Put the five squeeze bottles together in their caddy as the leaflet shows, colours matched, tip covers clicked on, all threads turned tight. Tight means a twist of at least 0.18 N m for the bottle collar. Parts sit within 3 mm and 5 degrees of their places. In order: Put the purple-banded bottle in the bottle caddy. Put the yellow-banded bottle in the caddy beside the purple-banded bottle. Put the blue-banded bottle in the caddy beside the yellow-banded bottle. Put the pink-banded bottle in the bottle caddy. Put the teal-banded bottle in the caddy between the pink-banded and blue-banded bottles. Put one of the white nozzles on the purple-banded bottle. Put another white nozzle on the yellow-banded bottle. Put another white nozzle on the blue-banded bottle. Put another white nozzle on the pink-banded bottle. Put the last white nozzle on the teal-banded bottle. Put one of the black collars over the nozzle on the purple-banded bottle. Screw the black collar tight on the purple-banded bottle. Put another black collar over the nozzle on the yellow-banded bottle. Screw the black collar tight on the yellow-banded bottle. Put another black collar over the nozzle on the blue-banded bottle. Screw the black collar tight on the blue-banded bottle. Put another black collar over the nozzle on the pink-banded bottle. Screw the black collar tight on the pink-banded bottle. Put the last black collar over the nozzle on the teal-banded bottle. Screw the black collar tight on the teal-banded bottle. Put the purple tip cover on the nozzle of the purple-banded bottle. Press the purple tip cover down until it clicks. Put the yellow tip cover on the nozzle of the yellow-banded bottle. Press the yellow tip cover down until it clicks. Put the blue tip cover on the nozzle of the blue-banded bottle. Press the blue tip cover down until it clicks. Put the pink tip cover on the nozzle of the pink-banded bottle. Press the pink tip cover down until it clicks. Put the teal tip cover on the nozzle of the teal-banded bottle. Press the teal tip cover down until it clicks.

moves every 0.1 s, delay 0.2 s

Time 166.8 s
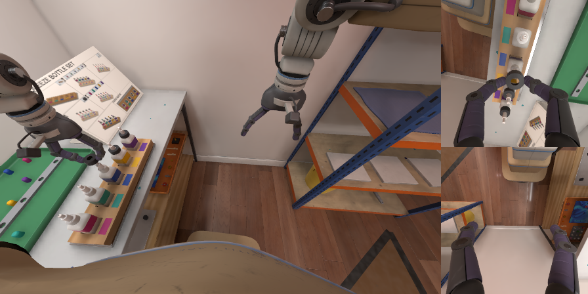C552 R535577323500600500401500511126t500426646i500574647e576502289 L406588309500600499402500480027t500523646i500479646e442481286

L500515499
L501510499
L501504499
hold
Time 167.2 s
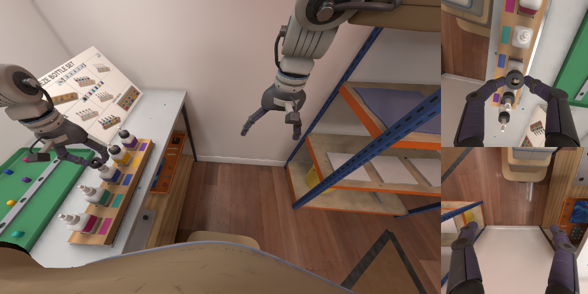C552 R535577323500600500401500511126t500426646i500574647e576502289 L406594309500600498402500480027t500523646i500479646e441484289

hold
hold
L500499498501499500500
L499500498
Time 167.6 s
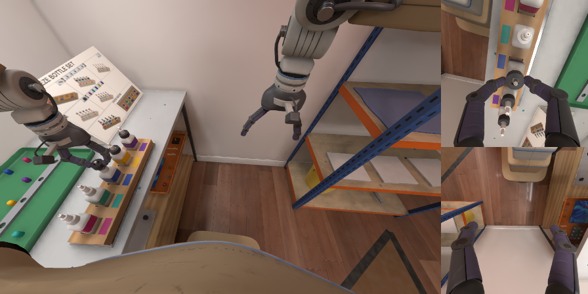C552 R535577323500600500401500511126t500426646i500574647e576502289 L406595309500600498402500480027t500523646i500479646e441485290

L500503498
L500507498
L501509498e504512510
L501509499e506513511
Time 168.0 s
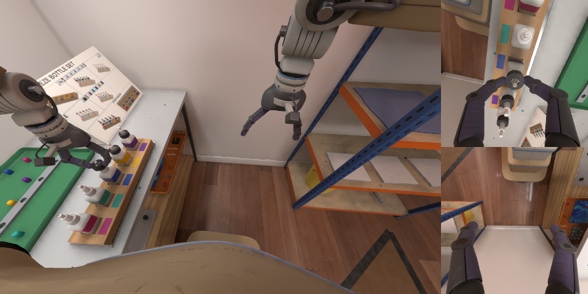C552 R535577323500600500401500511126t500426646i500574647e576502289 L405597309500600499402500479028t500523646i500479646e440486291

L501505499
hold
hold
hold
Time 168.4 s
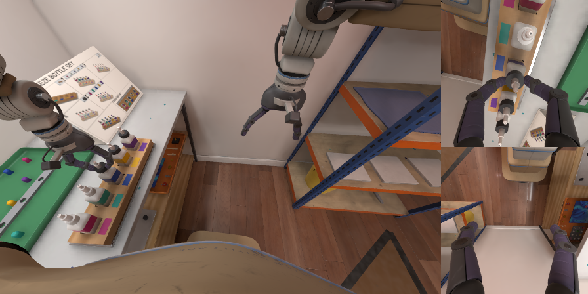C552 R535577323500600500401500510126t500426646i500574647e576502289 L405600309500600499402500479027t500523646i500479646e441489294

L500499498500523501500t500480492i500528488
L500499498500546501500t500473487i500538480
L500499498500554500500t500472487i500539479
L500499499500554500500e503504503
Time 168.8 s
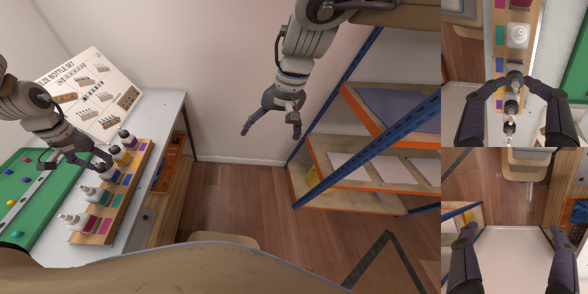C552 R535577323500600500401500511126t500426646i500574647e576502289 L405600309499600499400500502027t500523645i500479646e442489294

L500499499500555501500
L500499499500555501500i500540478
L500499499500555500500e503503502
L500499499500554500500
